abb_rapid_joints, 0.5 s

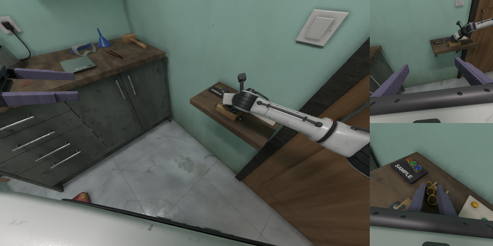R joints 71 27 -85 84 20 -63 -108, 712 -146 24, 82 -7 -57, -4 -100 7, 31. L joints -28 58 62 112 121 -75 140, 403 401 234, 67 -65 -36, -69 -72 4, 128. Torso joints 332. Camera 146 14 437, 64 12 -76, 18 -98 0
T_ROB_R: MoveAbsJ [71.1,27.4,-84.8,83.8,20.0,-63.4,-107.5], vmax, fine, tool0;
T_ROB_R: g_MoveTo 30.8;
T_ROB_L: MoveAbsJ [-28.3,57.8,61.9,111.7,120.8,-75.3,139.8], vmax, fine, tool0;
T_ROB_L: g_MoveTo 128.0;
Set_torso [331.6];

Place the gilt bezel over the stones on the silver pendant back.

T_ROB_R: MoveAbsJ [71.2,27.4,-84.7,83.9,20.2,-63.6,-107.6], vmax, fine, tool0;
T_ROB_R: g_MoveTo 13.8;
